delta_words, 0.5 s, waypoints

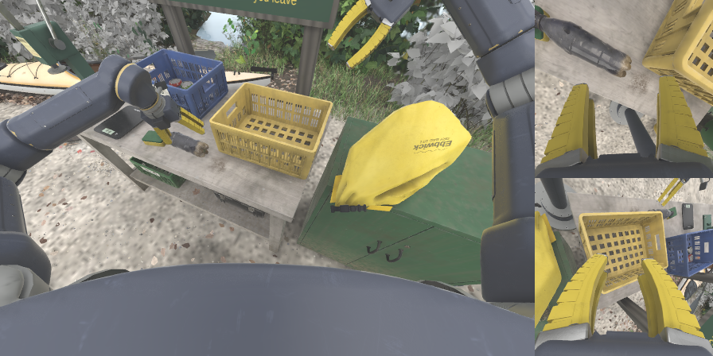R 199 214 545, -60 79 -12, -67 -41 62, 53. L -291 442 487, 15 94 29, 96 -21 18, 100. Camera 1473, 0 83 56, 100 0 0

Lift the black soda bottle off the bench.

R left 97 up 4 away 1 tipnear 29 cw 21 tipright 6 close 1 L left 39 down 4 away 44 tipnear 10 ccw 37 tipleft 2 close 1
